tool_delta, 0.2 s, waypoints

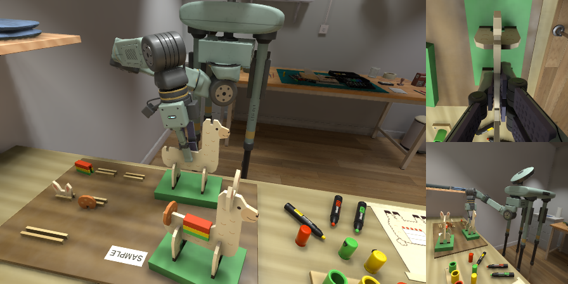R -46 313 457, 20 98 -4, 16 1 99, 5. Base. Camera 1251, 3 51 86, 100 -5 0

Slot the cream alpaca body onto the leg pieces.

R503500508498500500495 B500500500
